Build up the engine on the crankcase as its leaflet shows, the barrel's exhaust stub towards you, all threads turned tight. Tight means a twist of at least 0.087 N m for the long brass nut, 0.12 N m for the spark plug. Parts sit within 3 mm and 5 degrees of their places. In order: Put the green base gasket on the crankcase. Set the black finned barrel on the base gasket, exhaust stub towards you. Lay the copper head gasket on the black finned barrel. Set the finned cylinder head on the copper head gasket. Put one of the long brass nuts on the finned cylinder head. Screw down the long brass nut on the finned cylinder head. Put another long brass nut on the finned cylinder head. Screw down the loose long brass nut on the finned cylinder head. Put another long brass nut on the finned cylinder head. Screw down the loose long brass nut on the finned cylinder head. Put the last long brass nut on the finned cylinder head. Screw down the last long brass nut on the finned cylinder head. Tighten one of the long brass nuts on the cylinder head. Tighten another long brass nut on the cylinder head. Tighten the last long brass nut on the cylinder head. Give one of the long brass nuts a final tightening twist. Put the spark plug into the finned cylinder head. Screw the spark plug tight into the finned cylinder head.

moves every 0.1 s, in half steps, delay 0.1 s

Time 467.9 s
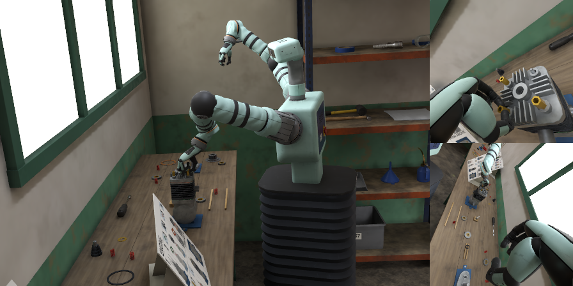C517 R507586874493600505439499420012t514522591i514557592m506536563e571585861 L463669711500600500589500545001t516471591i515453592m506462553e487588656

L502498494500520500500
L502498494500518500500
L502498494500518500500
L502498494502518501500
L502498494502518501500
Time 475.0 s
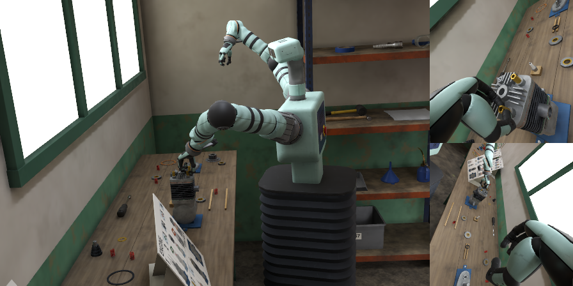C517 R507586873493600505439499420012t514522591i514557592m506536563e571585861 L462669711500600500582500443003t518472591i515451593m506462553e501593632

Lt499505499i499493499m500500501
Lt498506500i499491499m500501505
Lt497504500i499494499m500502506
Lm500501506
Lm500500505
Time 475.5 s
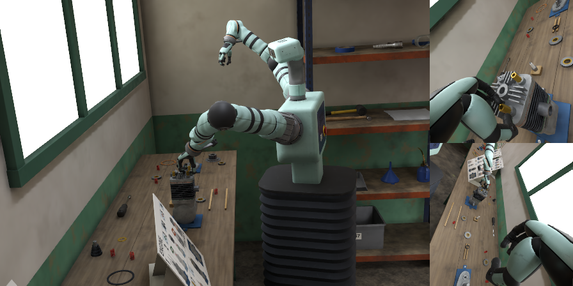C517 R507586873493600505439499420012t514522591i514557592m506536563e571585861 L462669710500600500582500443013t516478591i514443592m506463556e501593632

Lt499500500m500500504
hold
L503496499
hold
L501494498
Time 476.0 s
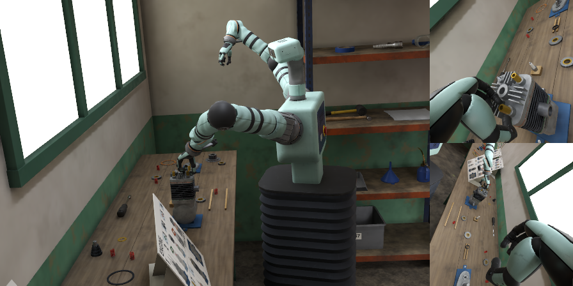C517 R507586873493600505439499420012t514522591i514557592m506536563e571585861 L462669710500600500582500443013t514479591i514443591m506464562e501593632

L501490498
L503472499
L503456499
L503456497
L503466499
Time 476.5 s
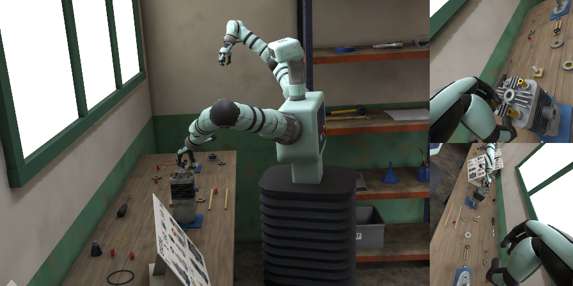C517 R507586873493600505439499420012t514522591i514557592m506536563e571585861 L462662710500600500582500443013t514479591i514443591m506464562e503591631

L501480498
L501492498
hold
hold
hold
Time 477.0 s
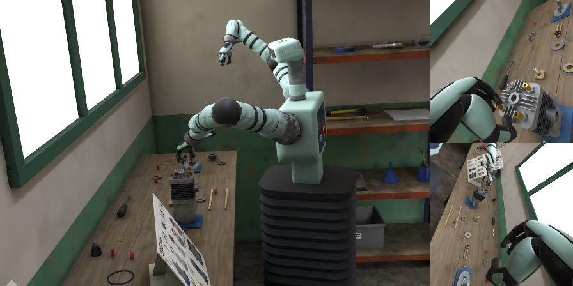C517 R507586873493600505439499420012t514522591i514557592m506536563e571585861 L462659710500600500582500443013t514479591i514443591m506464562e505590630

B499495505
B498487514
B497478524
B496469534
B496460542
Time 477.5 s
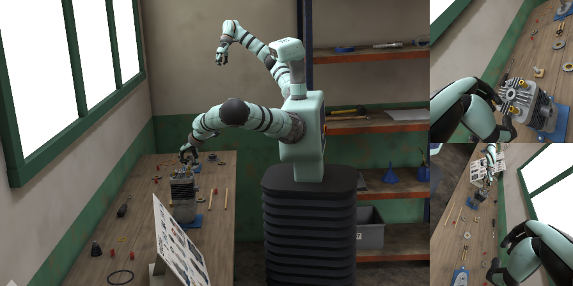C517 R502585874493600505444500417012t514522591i514557592m506536563e568585865 L466659709500600501585500448013t514479591i514443591m506464562e512590632

B495453550
B494447557
B494441563
B494438567
B494435570
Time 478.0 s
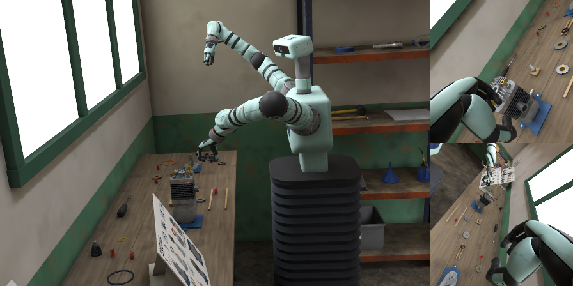C517 R485585883492600503463500407012t514522591i514557592m506536563e552585886 L485659714500600500594500467013t514479591i514443591m506464562e543590647

B494433572
B494433572
B494434570
B494437567
B495441563
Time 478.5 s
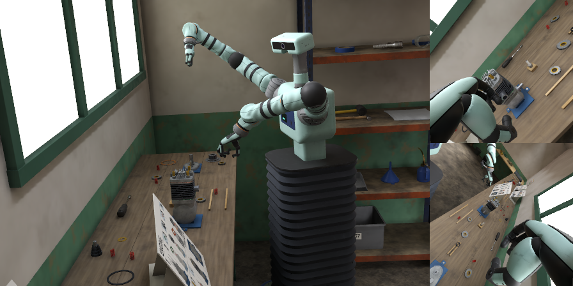C517 R460586887491600500490499401012t514522591i514557592m506536563e523585908 L506659725500600500600500494013t514479591i514443591m506464562e581590676

B495446558
B495452552
B495459544
B496468535
B497476526
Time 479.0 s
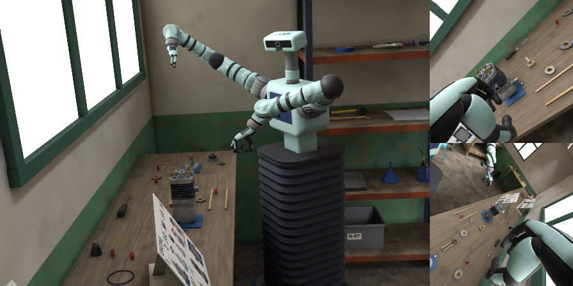C517 R441586886492600498510499400012t514522591i514557592m506536563e498585919 L519659736500600500599500514013t514479591i514443591m506464562e604590704

B498485516
hold
hold
hold
hold
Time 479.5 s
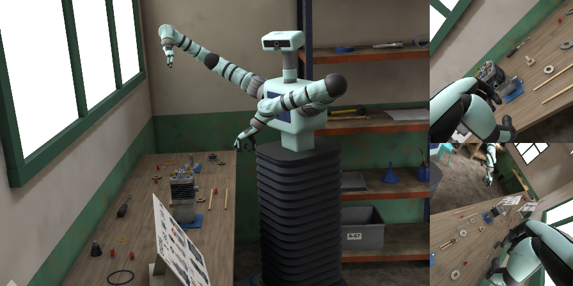C517 R437586884491600498514500401012t514522591i514557592m506536563e491585921 L522659738500600500598500518013t514479591i514443591m506464562e609590712

hold
hold
hold
hold
hold
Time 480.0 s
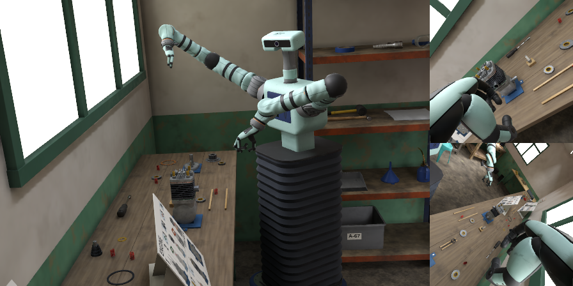C517 R437586885492600498514499401012t514522591i514557592m506536563e492585921 L521659738500600500598500518013t514479591i514443591m506464562e608590712

hold
R506508502500496500500 L502494494499496502500
R507524509500488500500 L500488489498488504500
R509546519503480499500 L498478480496480505500
R513568525503474499500 L496472470495474507500
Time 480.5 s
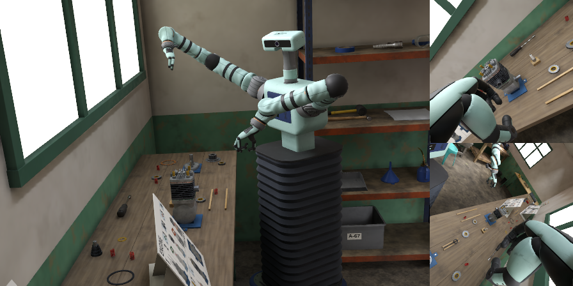C517 R438590886492600498520500402012t514522591i514557592m506536563e492586923 L521657736498600499597502524013t514479591i514443591m506464562e609590712

R516582529501470498500 L495470465494468508500
R515590530502468496500 L495468461493466510500
R516592529503470497500 L494466458493468510500
R517592527503474499500 L493464456493468510500
R515590526501476498500 L494462454495468511500
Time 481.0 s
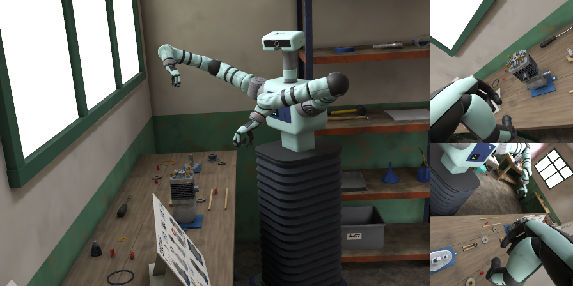C517 R442615894494600498546502411012t514522591i514557592m506536563e495595933 L519649725491599492585512552013t514479591i514443591m506464562e610589713

R515590526501476498500 L494462454495468511500
R514592523503476499500 L494464452495466511500
R512592523503478499500 L493464451497466512500
R513594521502480496500 L493462451497468512500
R511594520502482496500 L493462451496468514500
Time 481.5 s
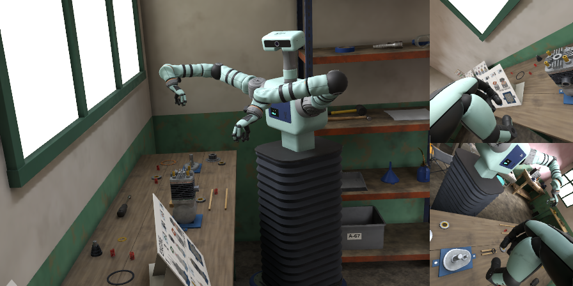C517 R445642900496600498565502424012t514522591i514557592m506536563e498601938 L516639711484598486563521575013t514479591i514443591m506464562e609587713

R512592518503482499500 L494464454498468514500
R512594518502482501500 L494464454498468514500e484484506
R510594517500482500500 L494464454498468514500
R510596517501484498500 L495464456500470515500
R509598515503484499500 L495466456500470515500
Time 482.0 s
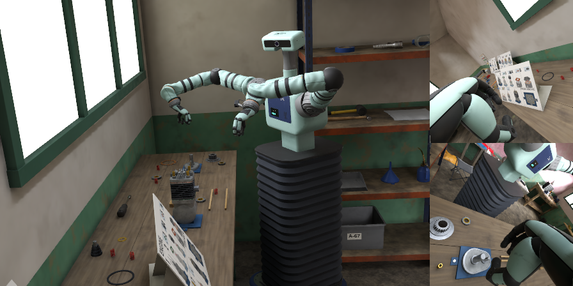C517 R447670905498600499577501436012t514522591i514557592m506536563e496608939 L513629698476595479534529590013t514479591i514443591m506464562e605584715

R510598513502484501500e478536484 L494468458500468515500
R510598513502484501500e477540482 L494472463500470515500
R508596512501486498500e479548478 L497474466500474515500
R508594512501488498500e478554475 L499480476500480511500
R506586511502488501500 L500484485501486507500
